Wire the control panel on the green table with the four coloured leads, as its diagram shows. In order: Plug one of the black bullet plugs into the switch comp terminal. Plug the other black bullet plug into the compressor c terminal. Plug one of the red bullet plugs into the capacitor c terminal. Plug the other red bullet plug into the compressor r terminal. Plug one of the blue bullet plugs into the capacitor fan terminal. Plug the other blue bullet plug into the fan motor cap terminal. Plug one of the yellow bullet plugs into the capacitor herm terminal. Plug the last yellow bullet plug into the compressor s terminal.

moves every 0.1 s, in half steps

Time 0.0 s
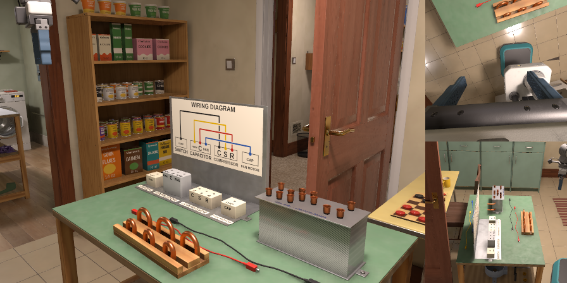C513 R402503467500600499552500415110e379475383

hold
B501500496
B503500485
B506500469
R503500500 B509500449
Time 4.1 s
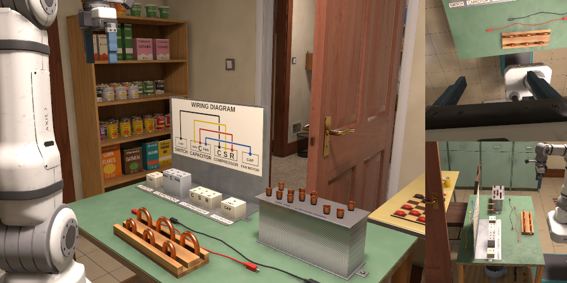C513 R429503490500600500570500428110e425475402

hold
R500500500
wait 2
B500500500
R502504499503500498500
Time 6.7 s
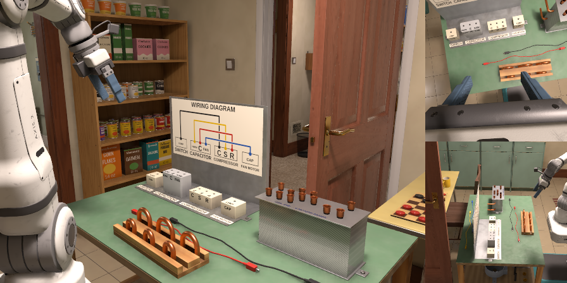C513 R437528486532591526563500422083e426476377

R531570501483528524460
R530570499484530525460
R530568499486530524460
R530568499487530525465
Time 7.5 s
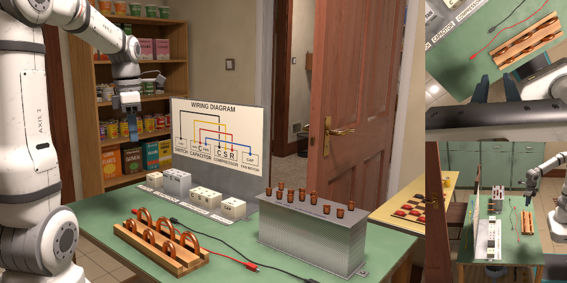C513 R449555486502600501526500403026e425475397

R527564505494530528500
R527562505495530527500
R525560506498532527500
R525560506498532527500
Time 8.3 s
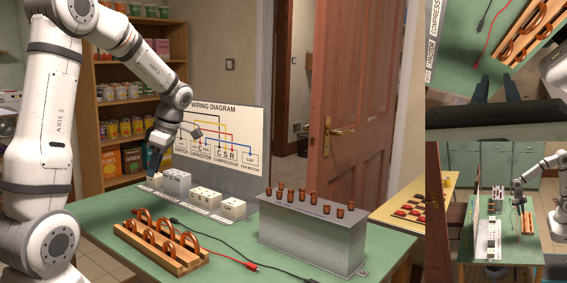C513 R459580490465593506483500401026e437478416

R524554511507532525500
R527554512509532524500
R528554513509534524500
R530554515510534523500
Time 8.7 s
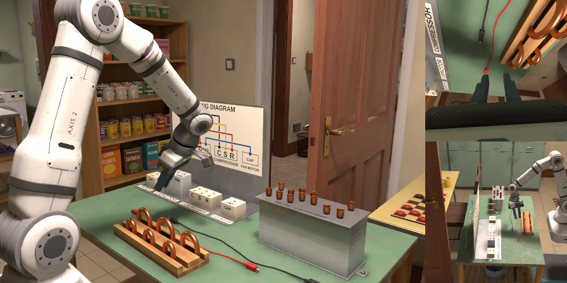C513 R464591492452586520460500408026e446481422

R531552517512534521500
R532550515513532520500
R530548515512532519500
R521540511512530516500
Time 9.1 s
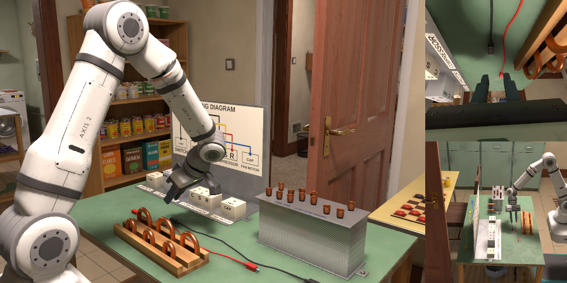C513 R470601496448576539441500419026e457486428

R513530507510526513500
R507520502507518509500
R504512502505510506500
R501506502
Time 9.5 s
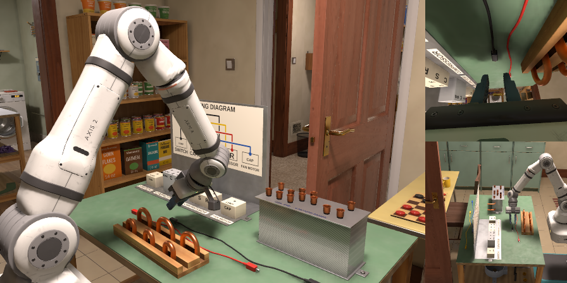C513 R471605496448571548432500427026e462489429

R500502500500502500500
hold
hold
hold
R498506501
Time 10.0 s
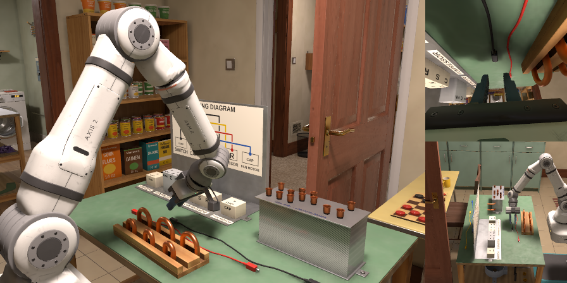C513 R471605496448571548432500427026e462489429

R495516504
R494530505
R495542504
R497544502
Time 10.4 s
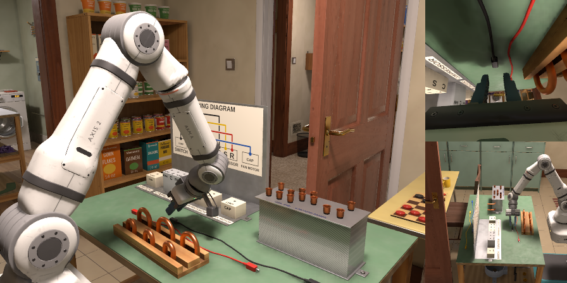C513 R471610497448571548432500427026e464491432

R498538501
R500526500
R502518499
hold
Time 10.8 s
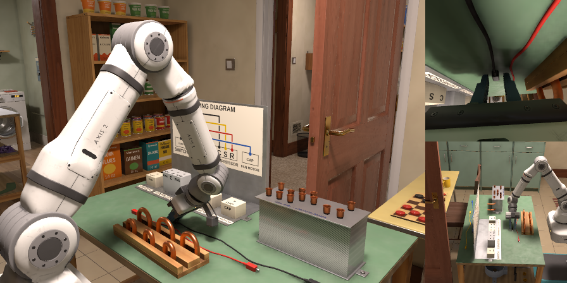C513 R470616497448571548432500427026e468495436

R500502500
hold
hold
R500500500500500500474
hold
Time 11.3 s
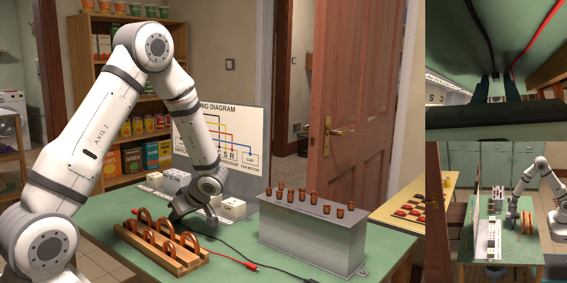C513 R470617497448571548432500427024e468495436

hold
hold
hold
hold
R500492500500498500500
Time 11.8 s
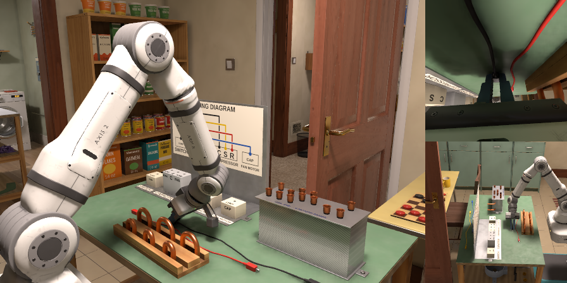C513 R471617497448571548432500427011e468495436

R498478501
R492464509496492495500
R483456524493484491500
R473460537489474486500
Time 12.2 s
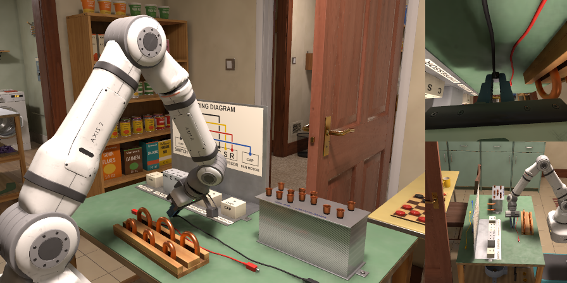C513 R469611499448574543436500423011e463492434

R466466544488470481500
R462472545487468480500
R458470543488468479500
R456470542488468479500
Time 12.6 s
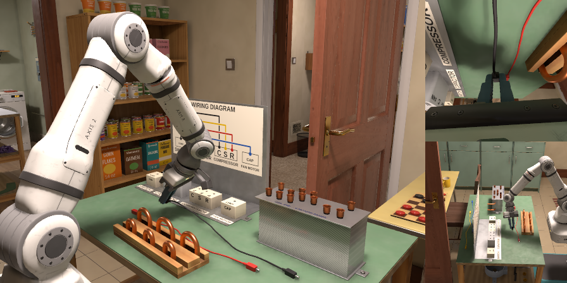C513 R462604508451584525454500411011e454490438

R458470541490470477500
R456470542491470476500
R456470542493470475500
R456468542493470475500
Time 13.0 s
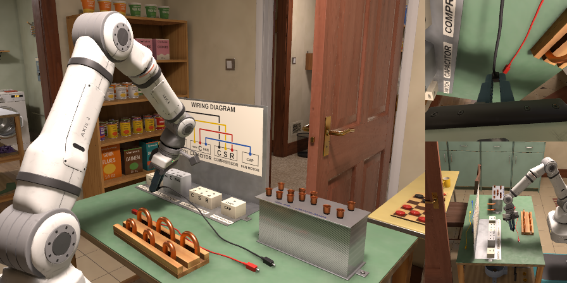C513 R453598516462592510474500403011e446489441

R458468543495472474500
R458470543496472472500
R458470543498472471500
R459470545499472473500
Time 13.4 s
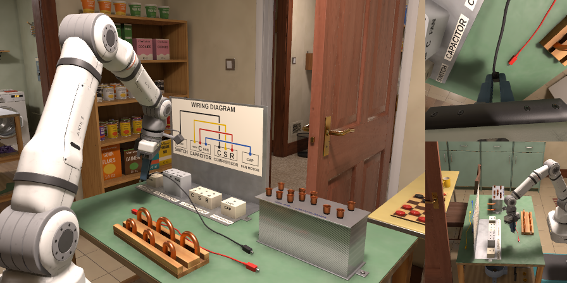C513 R444592525480598502494500400011e437490445

R462470545501472472500
R466474544502474470500
R472478545502474470500
R481488548504474469500
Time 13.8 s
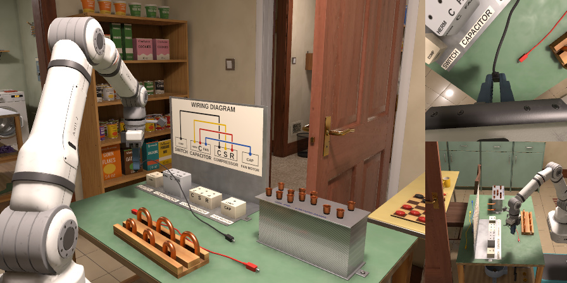C513 R437587534500600500513500401011e430491449

R494498551505474468500
R505506552508476468500
R514510553509476470500
R519514554509476470500
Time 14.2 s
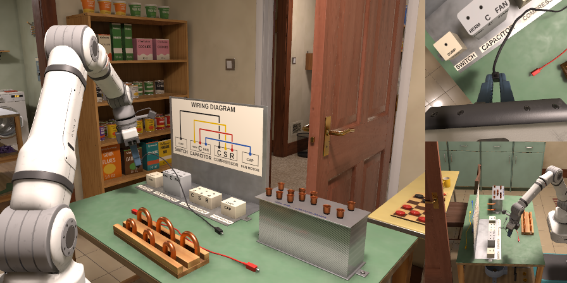C513 R438588544521598507530500405011e425495454

R520514555511476469500
R522512557512476470500
R520512558515474470500
R518510562516474472500
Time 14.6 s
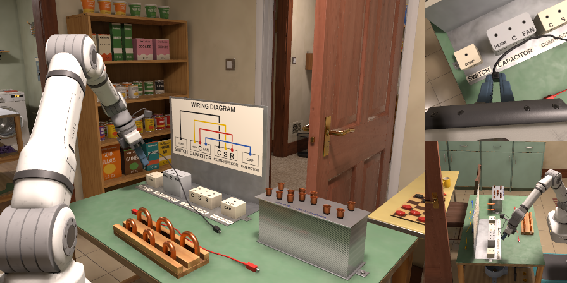C513 R442590556538590520546500411011e423499459

R516510566517474474500
R517510570516474475500
R517514573517474476500
R513516566517476479500
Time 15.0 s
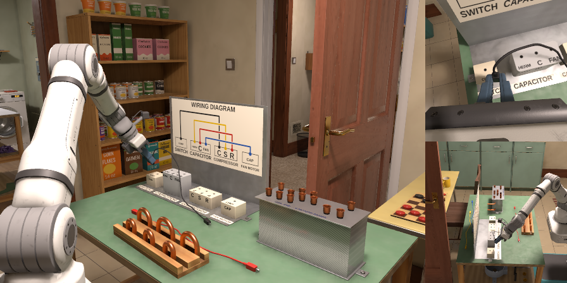C513 R445593570548580537561500421011e422504465

R511520550515478483500
R507518532511482489500
R505516516508486491500
R502510506
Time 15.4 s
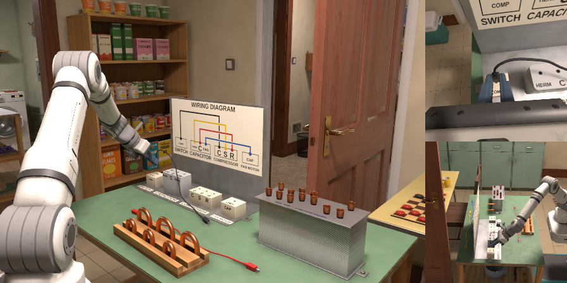C513 R447596577549571550571500429011e422507468

R500506500502496499500
R500500500
hold
hold
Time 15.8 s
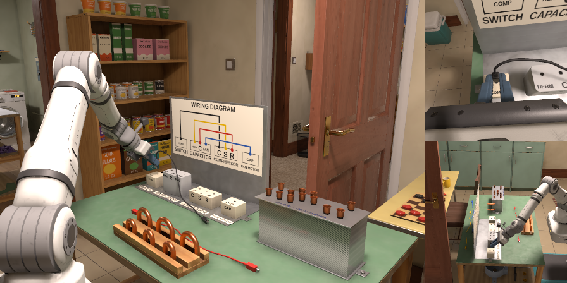C513 R447597577549571551572500431011e422507468

hold
hold
hold
hold
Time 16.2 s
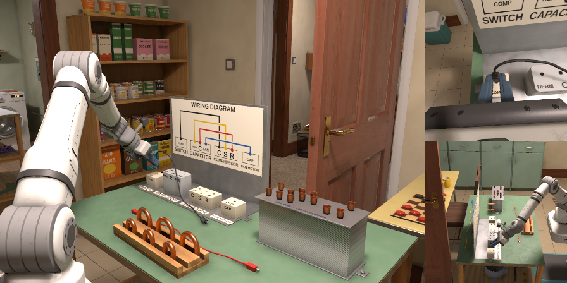C513 R447597577549571551572500431011e422507468

hold
hold
hold
hold
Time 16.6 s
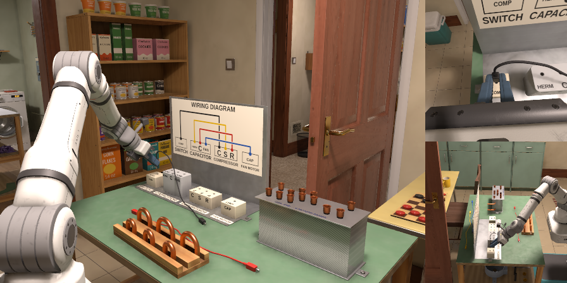C513 R447597577549571551572500431011e422507468

hold
R500512503
R498524504
R500528503
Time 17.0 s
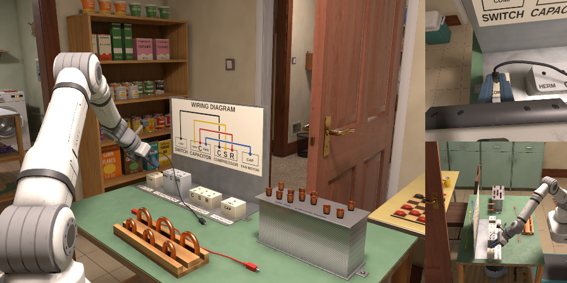C513 R447599578549571551572500431011e422509469

R500520503
R500514500
R501516502
R503518500
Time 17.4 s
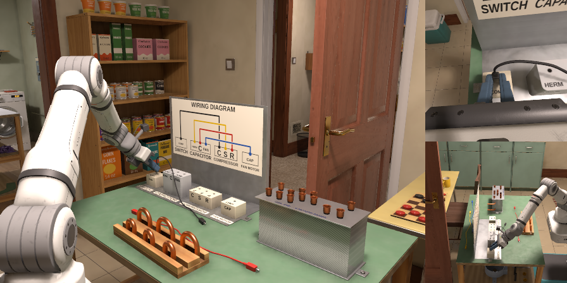C513 R447603578549571551572500431011e422511471

R503520500
R501528502
R501534502
R501532502
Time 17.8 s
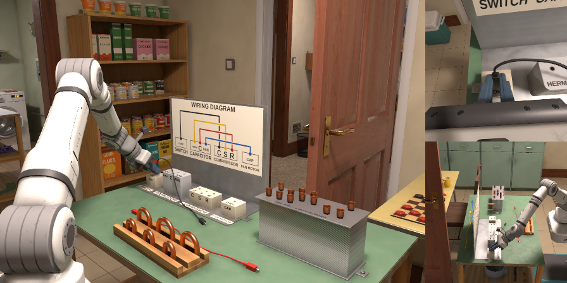C513 R447605578550570552572500431011e422512472

R501524502
R500514500
R499504498
R499498498
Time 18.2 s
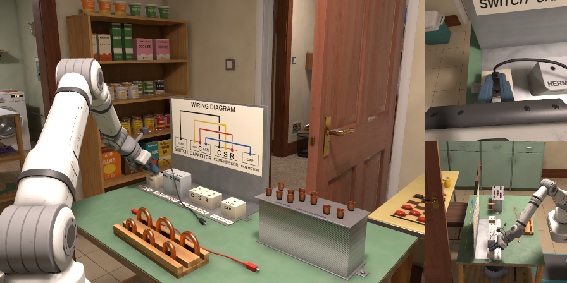C513 R447605578550570552572500431011e422512472

R499494498
hold
hold
R499494498500500500515
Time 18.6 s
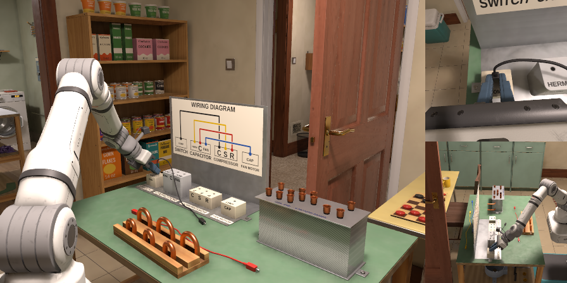C513 R447605578549571551572500431011e422512471

hold
hold
hold
R499500498
